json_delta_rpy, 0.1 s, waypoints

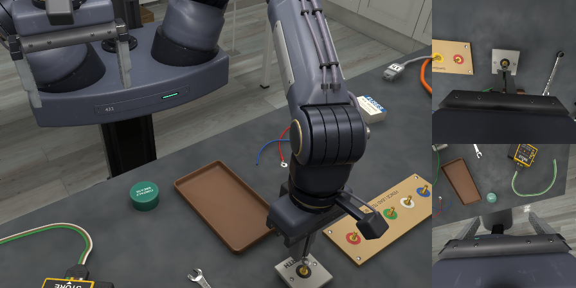R 424 -138 258, 0 0 -100, 0 -100 0, 110. L 651 102 44, 0 0 -100, 18 -98 0, 5. Camera 934 -165 567, -69 31 -65, 40 91 1

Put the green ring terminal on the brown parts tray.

{"right": {"position": {"x": -0.2, "y": 0.1, "z": 0.3}, "rotation": {"roll": 0.0, "pitch": -0.1, "yaw": 0.0}}, "left": {"position": {"x": -6.3, "y": -2.4, "z": 17.0}, "rotation": {"roll": -0.1, "pitch": -0.3, "yaw": -0.1}, "grip": 0.00}}
